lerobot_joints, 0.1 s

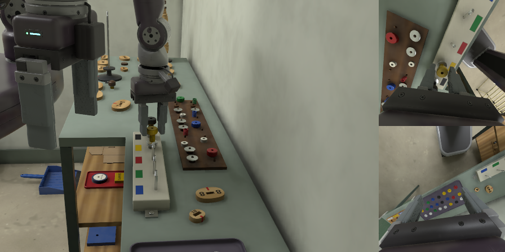R joints 5 -5 19 114 0 51 -5, 353 -216 264, 0 0 -100, 0 100 0, 94. L joints 3 17 32 120 1 12 118, 335 205 76, -1 0 -100, -85 -53 1, 33. Torso joints 684. Base. Camera 572 -602 442, -17 91 -39, 98 20 5
{"right_j1.pos": 5.2, "right_j2.pos": -4.6, "right_j3.pos": 19.1, "right_j4.pos": 114.2, "right_j5.pos": 0.0, "right_j6.pos": 51.3, "right_j7.pos": -5.2, "right_grip.pos": 100, "left_j1.pos": 3.5, "left_j2.pos": 16.8, "left_j3.pos": 31.7, "left_j4.pos": 119.9, "left_j5.pos": 1.0, "left_j6.pos": 11.9, "left_j7.pos": 117.6, "left_grip.pos": 35, "t1.pos": 683.8, "forward.pos": 0.0, "left.pos": 0.0, "turn_left.pos": 0.0}

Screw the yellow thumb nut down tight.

{"right_j1.pos": 5.2, "right_j2.pos": -4.6, "right_j3.pos": 19.1, "right_j4.pos": 114.2, "right_j5.pos": 0.0, "right_j6.pos": 51.3, "right_j7.pos": -5.3, "right_grip.pos": 100, "left_j1.pos": 3.2, "left_j2.pos": 16.8, "left_j3.pos": 31.6, "left_j4.pos": 119.9, "left_j5.pos": -0.8, "left_j6.pos": 11.9, "left_j7.pos": 148.3, "left_grip.pos": 35, "t1.pos": 683.8, "forward.pos": -0.2, "left.pos": 0.0, "turn_left.pos": 0.0}
